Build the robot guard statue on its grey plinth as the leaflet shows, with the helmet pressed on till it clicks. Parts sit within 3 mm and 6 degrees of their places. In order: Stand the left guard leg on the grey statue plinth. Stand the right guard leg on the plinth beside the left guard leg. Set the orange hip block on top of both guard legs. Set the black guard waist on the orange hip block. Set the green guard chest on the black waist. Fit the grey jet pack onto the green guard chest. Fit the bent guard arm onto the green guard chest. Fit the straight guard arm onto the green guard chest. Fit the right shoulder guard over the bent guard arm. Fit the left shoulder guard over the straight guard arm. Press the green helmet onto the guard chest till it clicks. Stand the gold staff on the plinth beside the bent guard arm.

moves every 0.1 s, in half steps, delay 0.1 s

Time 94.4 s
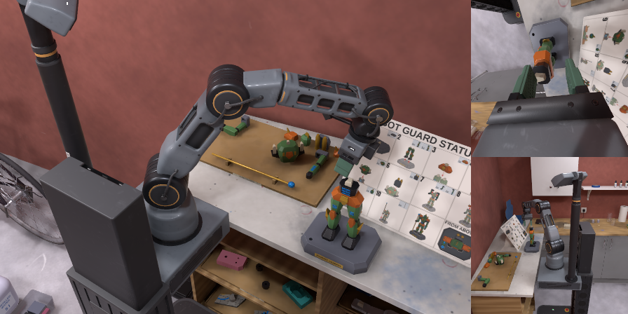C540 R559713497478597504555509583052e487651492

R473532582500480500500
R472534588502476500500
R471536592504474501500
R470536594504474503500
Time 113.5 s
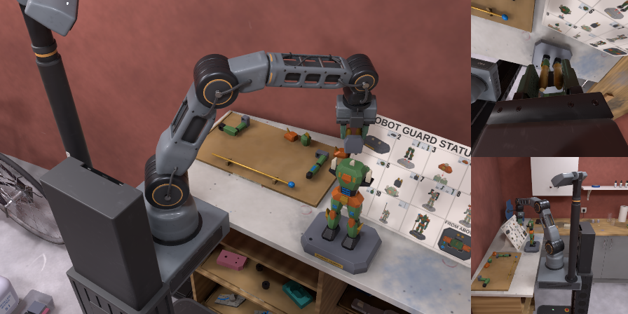C540 R568699510506599513597497478042e481648494

R514470450504546501500
R513478458504538501500
R511486468504530501500
R509496477502522500500
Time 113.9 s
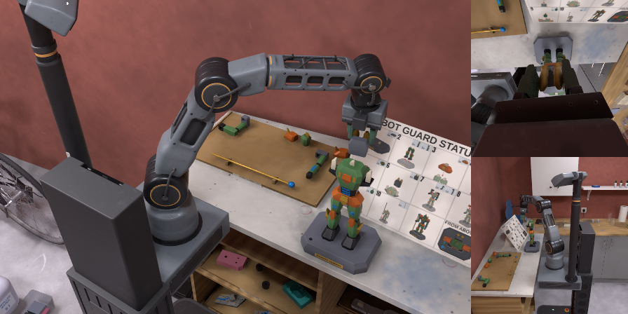C540 R571694500509599514586499449042e482648491

R505504487500512500500
R502508492500506500500
hold
R500502498500502500500
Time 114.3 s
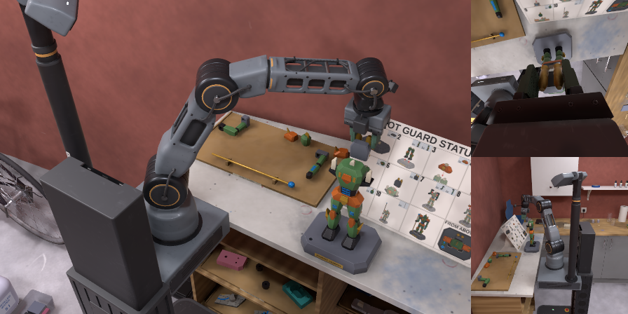C540 R571695498510598514583500444042e482648490

hold
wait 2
R500502500
R500506502
R498508502
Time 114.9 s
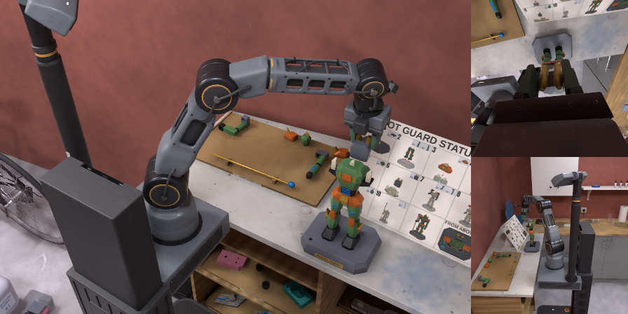C540 R571696498510598514583500444042e482648490

R498510500
R500510500
R500510500
R500510500
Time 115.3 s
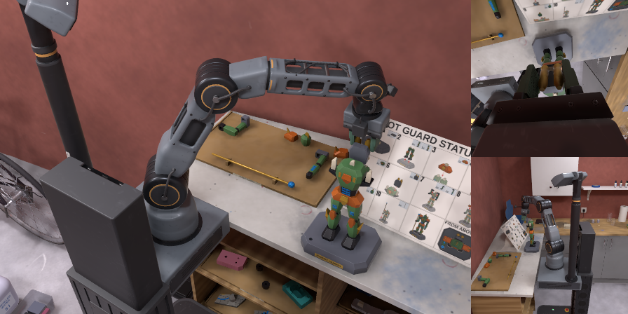C540 R571698498510598514583500444042e482648490

R498508500
R498508500
R500510500
R500512500
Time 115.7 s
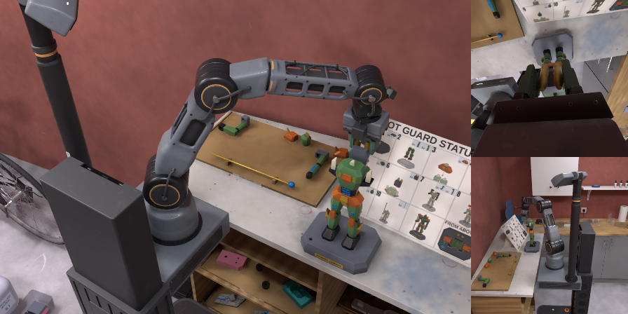C540 R571700498510598514583500444042e482648490

R500512500
R498510500
R498510500
R498510500
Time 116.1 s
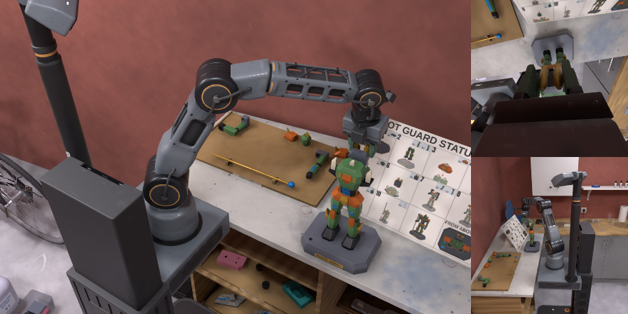C540 R571703498510598514583500444042e482648490

R500512500
R500508500
hold
R500500500
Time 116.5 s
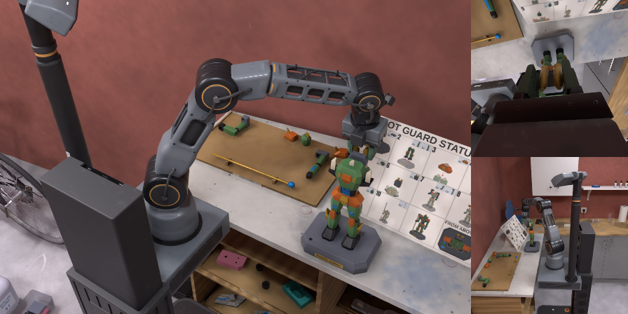C540 R571705498510599514583500444042e482648490

hold
hold
hold
hold
hold
R500500500500500500517
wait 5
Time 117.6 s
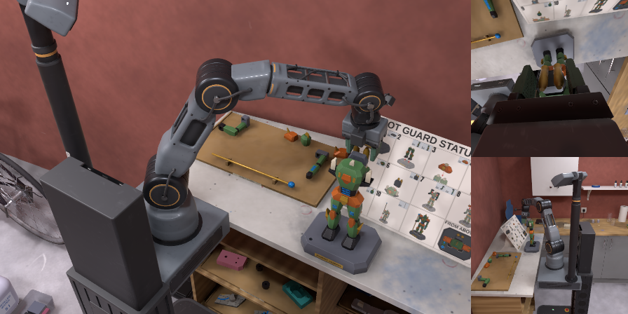C540 R571705498510599514583500444059e482648490

hold
hold
R500490500
R498478500
R498464498500498500500
